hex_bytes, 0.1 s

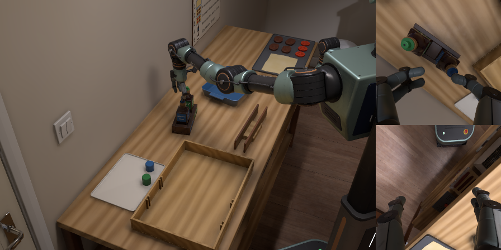R 623 1110 1641, 0 100 0, -94 0 -33, 126, tips 0 -75 146, 12 74 147, -12 74 147. L -34 1060 1523, 1 100 -3, 33 -3 -94, 46, tips 0 32 131, 12 -31 130, -12 -32 131. Base. Camera 1229, 0 63 78, 100 0 0

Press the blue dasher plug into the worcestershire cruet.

8098067FA8008008000008008008008008008008008008007BD84B7D786F7DC77E8C6800800800800800800800800800800800800
